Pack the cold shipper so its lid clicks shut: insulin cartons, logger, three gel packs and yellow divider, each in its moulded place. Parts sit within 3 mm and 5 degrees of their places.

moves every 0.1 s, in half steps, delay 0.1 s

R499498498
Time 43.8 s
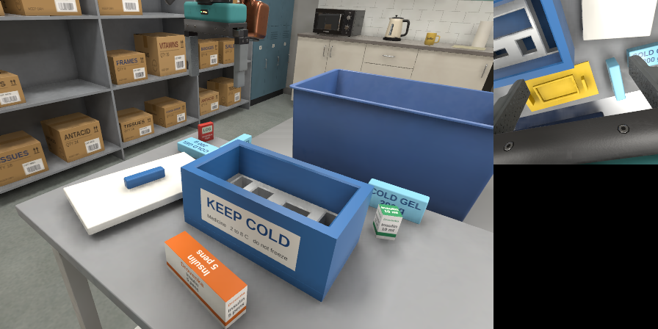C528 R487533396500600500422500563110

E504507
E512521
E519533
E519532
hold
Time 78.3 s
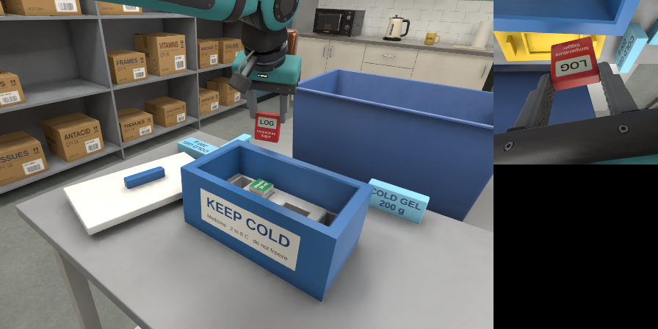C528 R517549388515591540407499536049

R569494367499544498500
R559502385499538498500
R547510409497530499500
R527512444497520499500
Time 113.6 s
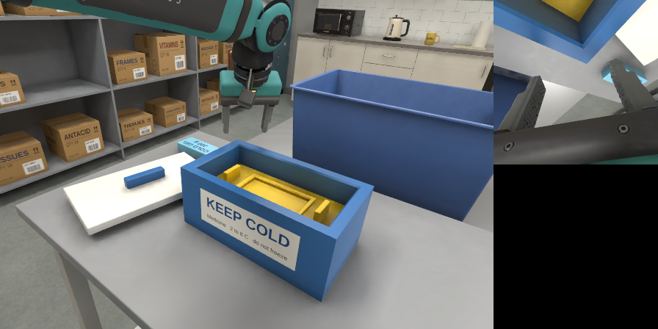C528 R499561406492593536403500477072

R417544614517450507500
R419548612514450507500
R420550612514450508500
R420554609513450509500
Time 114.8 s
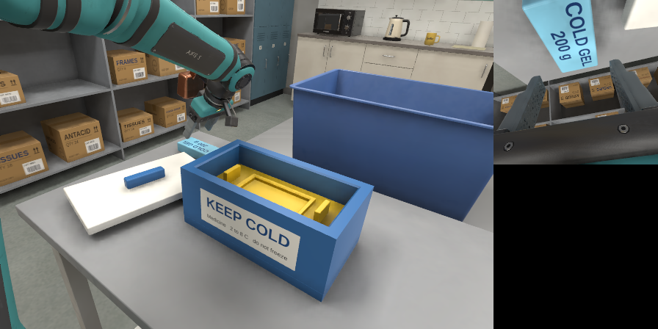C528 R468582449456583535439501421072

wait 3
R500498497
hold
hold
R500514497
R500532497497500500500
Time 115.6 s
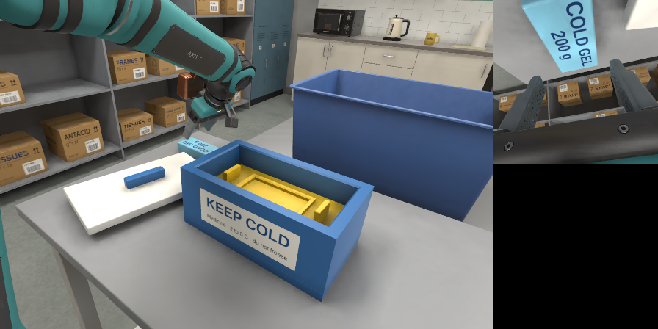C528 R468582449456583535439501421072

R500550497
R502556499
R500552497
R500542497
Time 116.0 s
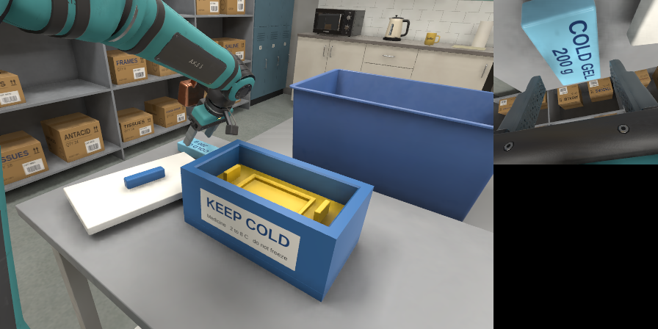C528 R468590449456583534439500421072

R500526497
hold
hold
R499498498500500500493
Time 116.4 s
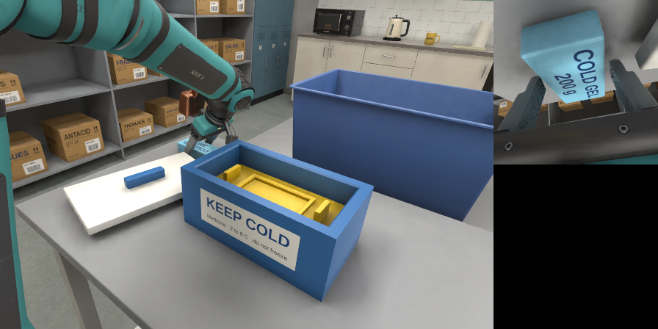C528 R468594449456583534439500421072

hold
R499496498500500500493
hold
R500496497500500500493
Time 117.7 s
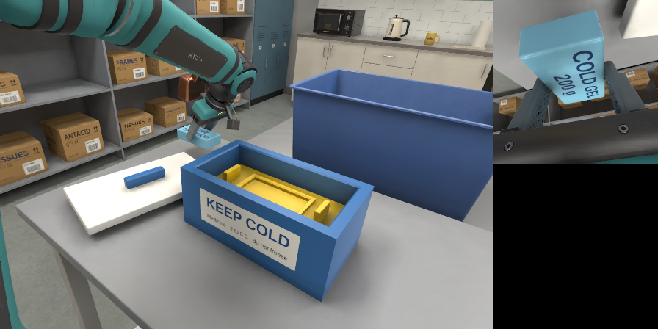C528 R471578445456583534439500421058

R550400411501498502500
R556414399
R560428391
R564440386
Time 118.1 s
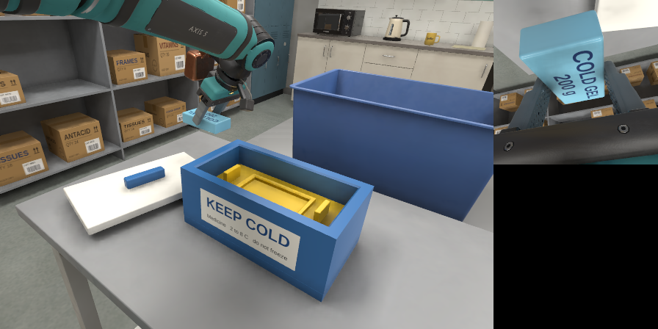C528 R479563431455583534439500421058

R565452380
R568460378
R568468375
R570476374499498498500
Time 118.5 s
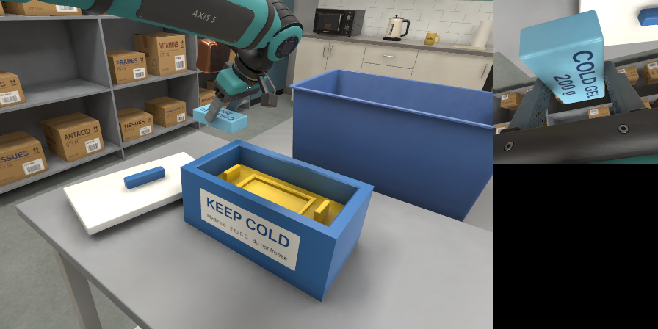C528 R490556412455583534439500421058

R570484374
R570488374
R569494373
R569500373
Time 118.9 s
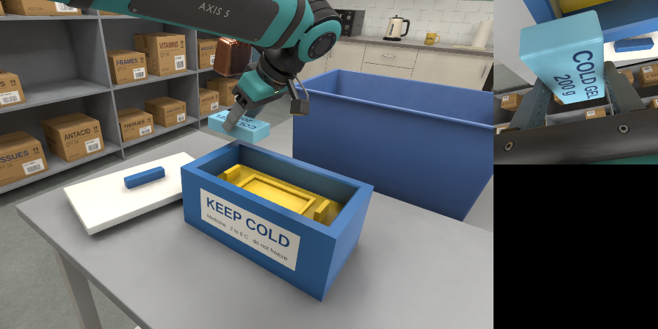C528 R501554392455583534440500420058

R569508373
R567512377500498500500
R558514394
R546516415
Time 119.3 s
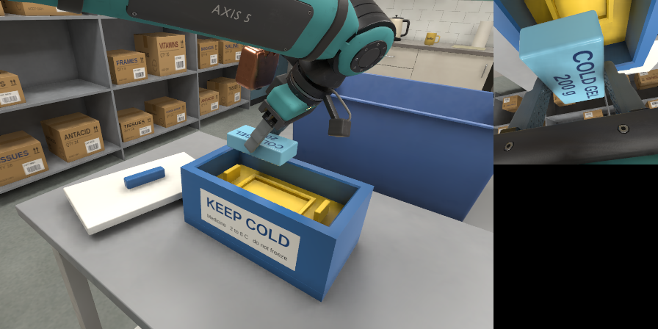C528 R512556372455582534440500420058

R528512447
hold
hold
hold
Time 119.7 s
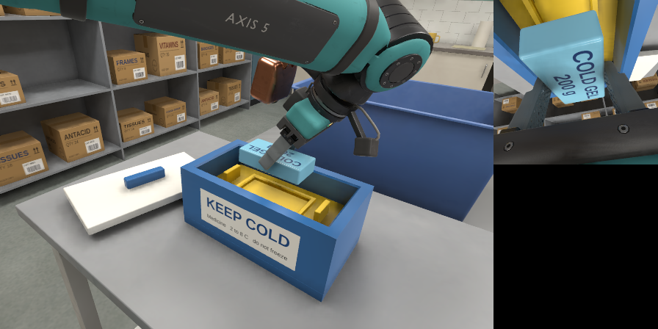C528 R516557365455583533441500420058

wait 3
R497498500
hold
hold
R497516500499500498500
R497538500
R497558500
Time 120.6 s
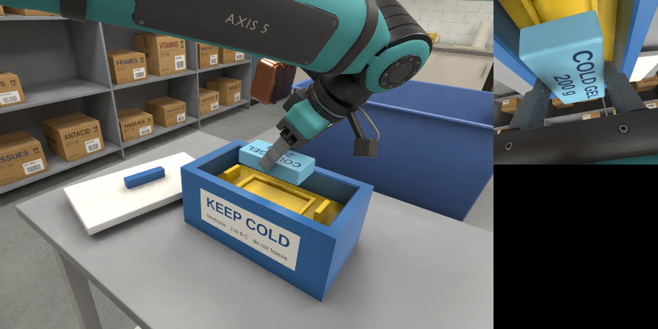C528 R515559366455583533441500420058

R497564500
R497556500
R499544498
R499532498
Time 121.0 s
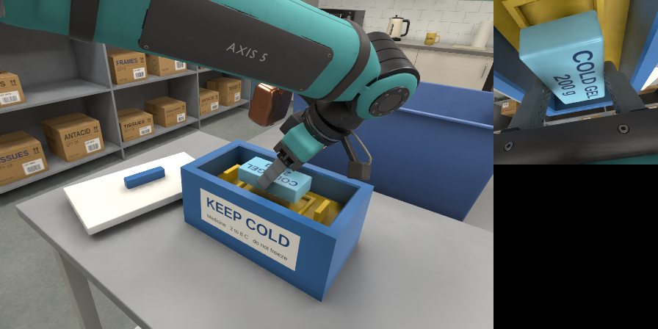C528 R515569366455583533441500420058

R499526498
hold
R497508500
hold
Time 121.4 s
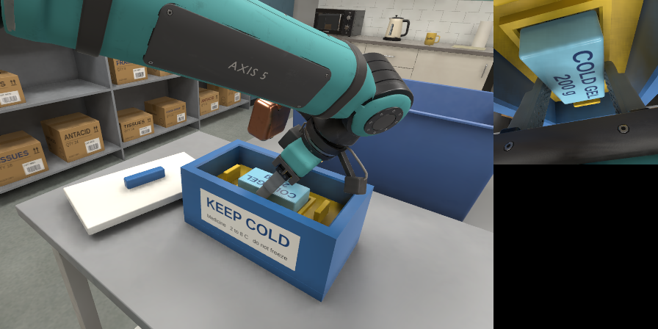C528 R515573366455583533441500420058

hold
R497500500500500500512
hold
hold
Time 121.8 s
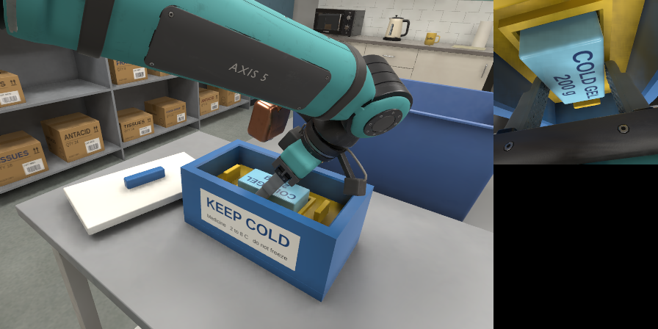C528 R515574366455583533441500420070

hold
R499482498
R499456498
R491424502
R480396507499502498500
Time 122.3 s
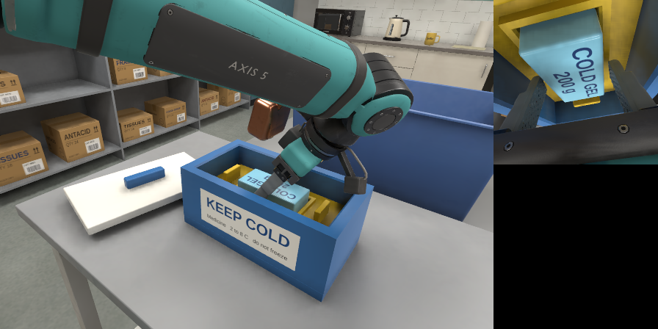C528 R515570366455583533441500420070

R453398520499506498540
R419420535499508498500
R388458547500510500500
R372486554500510500500
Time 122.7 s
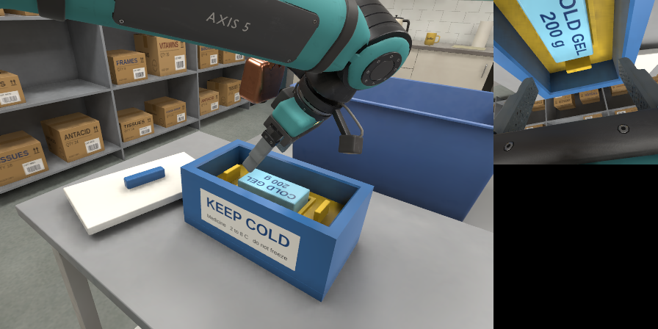C528 R507556369457584533438499421110

R366508556503510500500
R368522556502512499500
R369532556502512499500
R370538555500512500500
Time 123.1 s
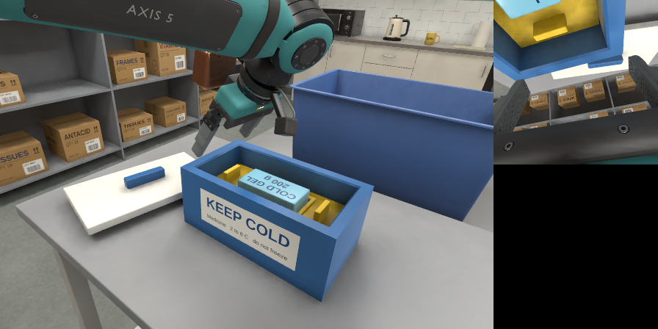C528 R487557378460584536434500425110

R371542554501510501500
R372548553501510501500
R374554554503510500500
R376560551501510499500
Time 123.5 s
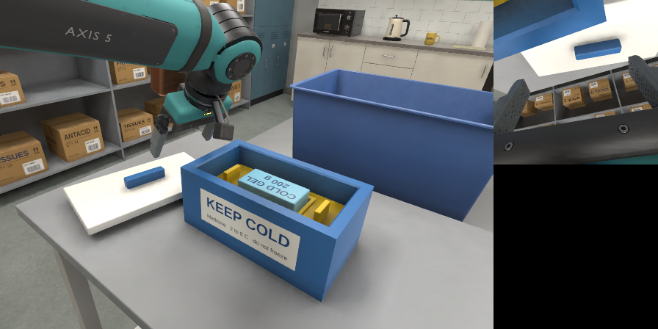C528 R466564387462584538429500429110

R389558547500510500500
R407554539500508500500
R437540526501506501500
R464524513
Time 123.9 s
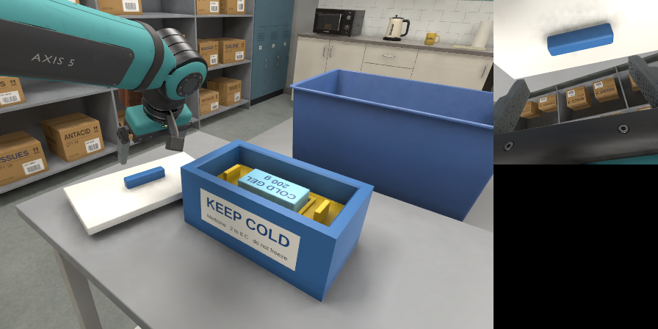C528 R449573395464585539426500433110

hold
hold
hold
hold
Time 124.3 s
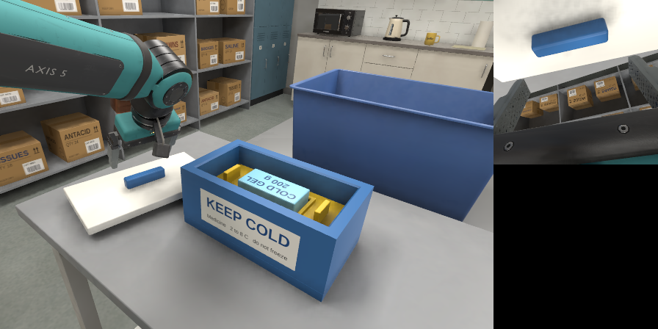C528 R446575396464584540425500434110

R500518500
R500536500
R500556500
R500562500
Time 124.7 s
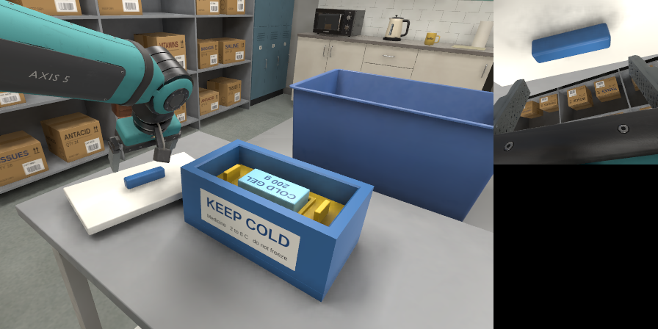C528 R446580396464584540425500434110

R499556499
R499548499
R499528499
R499514499
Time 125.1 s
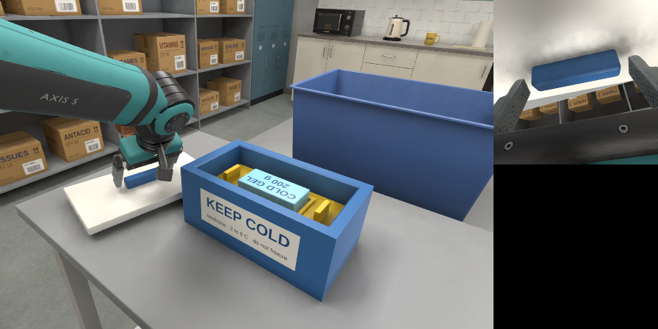C528 R446588396464584540425500434110

hold
R499498499501500499460
R499498499500500500460
R499498499500500500460
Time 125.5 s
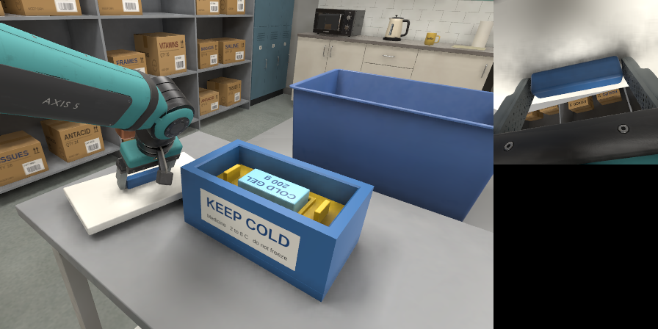C528 R446589396464584540425500434090

R500498500500500500490
R501498499500500500490
R500498497500500500490
hold
R499498499
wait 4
R500468497
R500436497
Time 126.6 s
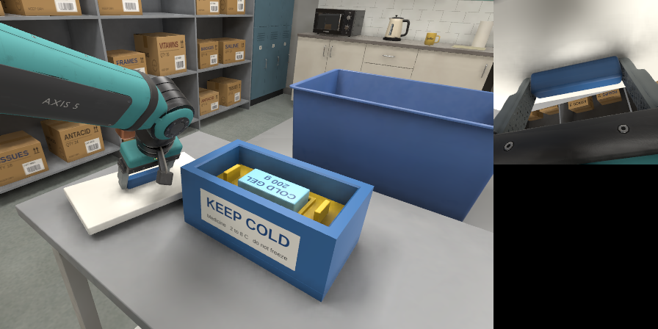C528 R446589396464584540425500434090

R503394497
R507368493
R513352488
R519350485501502501500
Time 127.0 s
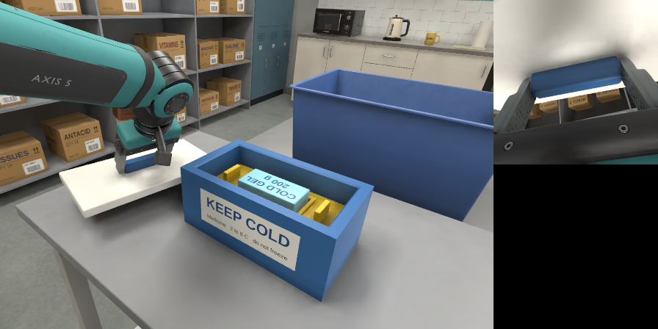C528 R447573396464584540425500434090

R526362480500514500500
R530378481500526500500
R535394478501540498500
R541404474501546498500
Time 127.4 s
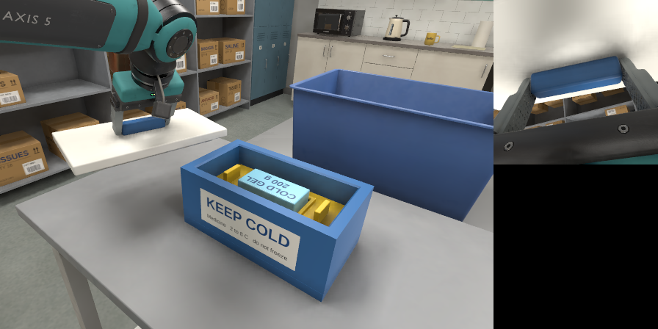C528 R451552393467584543420499440090

R547416467503550500500
R555422463501552498500
R562434458500552500500
R570444454500552500500
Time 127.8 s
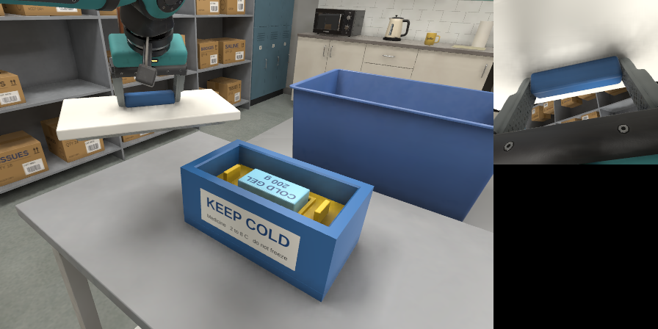C528 R459539388481584550407500464090

R575458447500552500500
R579474444501552498500
R582488440500552498500
R583502441500552498500
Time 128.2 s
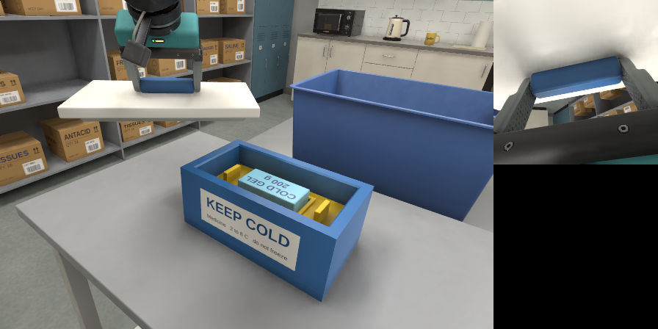C528 R471532380496584554400500493090

R582518441500552498500
R580530441500552500500
R576540443500552500500
R571548446500552500500
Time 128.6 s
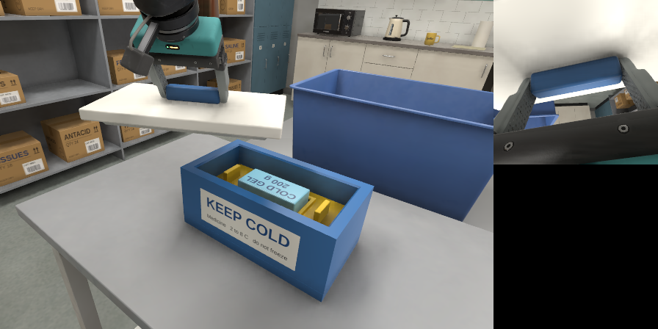C528 R484535371511584553402499522090

R567558449499552498500
R560564454499552498500
R548562460499544498500
R536550470499536498500
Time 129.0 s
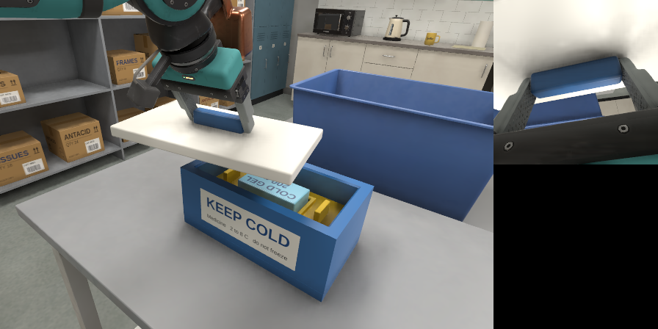C528 R495544363526584548413500549090

R521532480499522498500
R511516491
hold
hold
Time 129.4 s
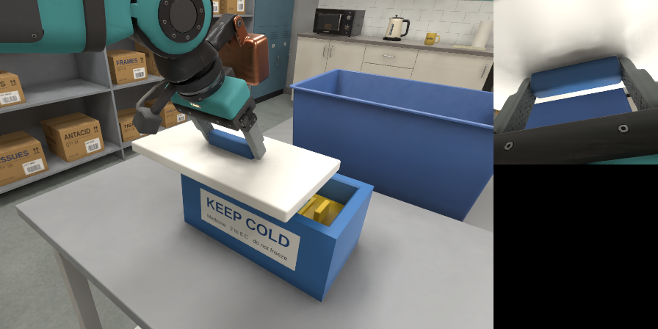C528 R499550360532584543420500560090

hold
R521494504
R545492514
R579494523
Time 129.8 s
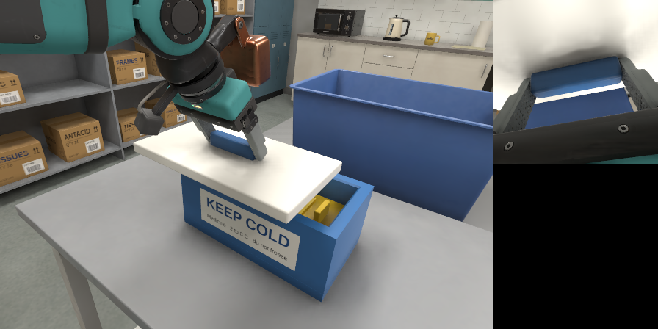C528 R501550361532584543420500559090

R597502530
R589520526501500502500
R566536519
R534542509500500500500
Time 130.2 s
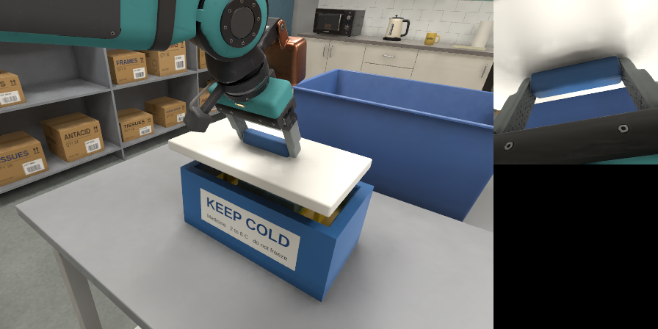C528 R515552366531584544420499559090

R514538502
R502532499
R499528498
hold
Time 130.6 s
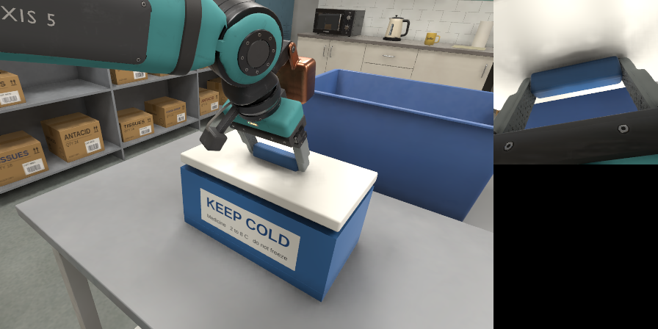C528 R517559366532584543420500559090

hold
R499502498
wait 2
R500508500
R501514502
R502522503
R504528505
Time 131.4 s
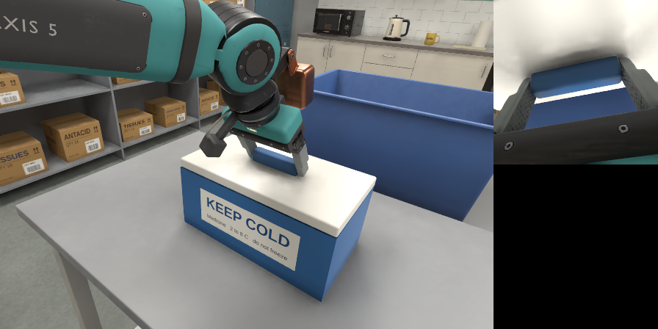C528 R517560366532584544420500559090

R504528505
hold
R502514503
R501504502
R500502500
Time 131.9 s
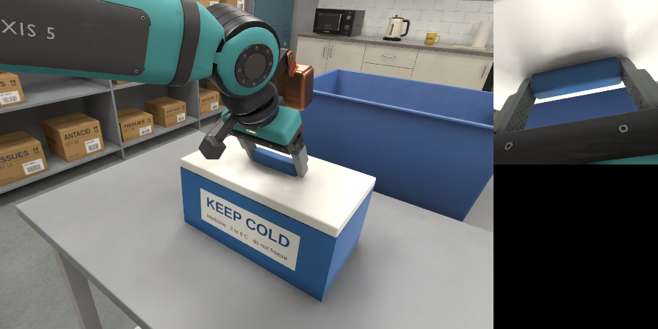C528 R517560366532584544420500560090

hold
hold
hold
R500498500
R499494498
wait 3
R500496500500500500520
R499494498
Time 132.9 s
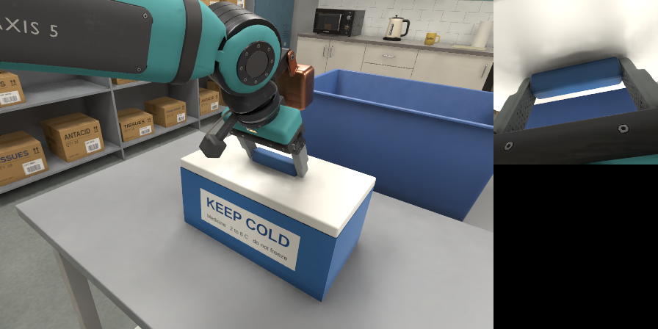C528 R517560366532584543420500559090

R495478494
R489456486
R481424474
R473400463
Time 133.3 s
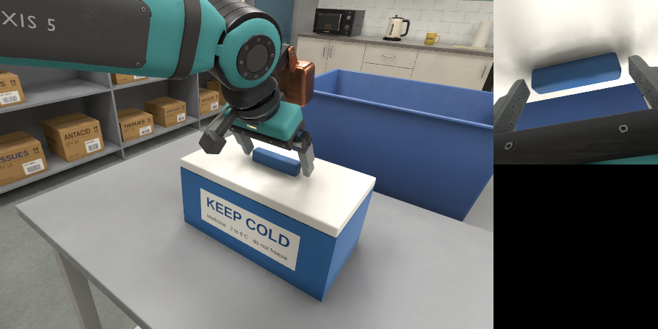C528 R516556365532584543420500560110

R468388457
R466388453
R469402458
R478424467
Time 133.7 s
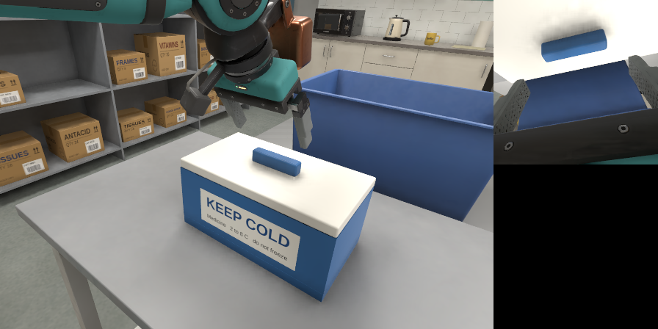C528 R512539359532584543420500559110

R485452479
hold
hold
hold
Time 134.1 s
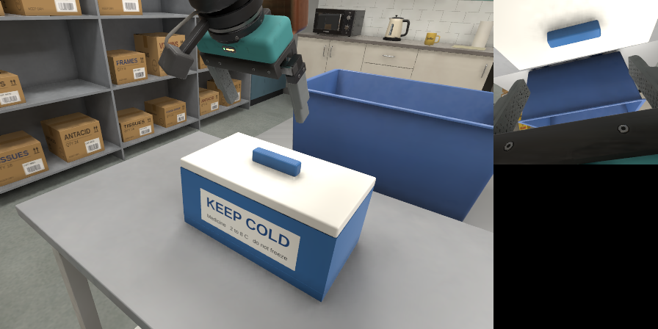C528 R509532355532584543420500559110

hold
hold
hold
R502498499
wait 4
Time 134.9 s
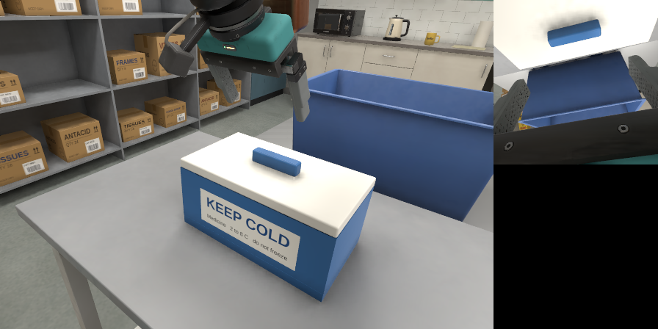C528 R509531355532584543420500559110

hold
hold
hold
hold
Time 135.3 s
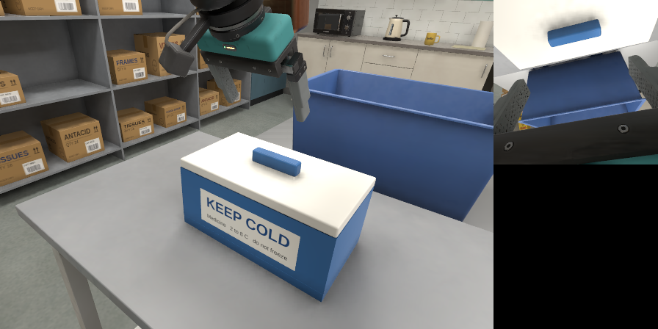C528 R509531355532584543420500559110

hold
hold
hold
hold
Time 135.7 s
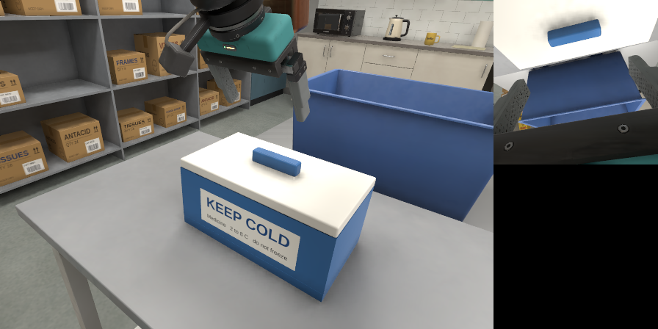C528 R509531355532584543420500559110

done
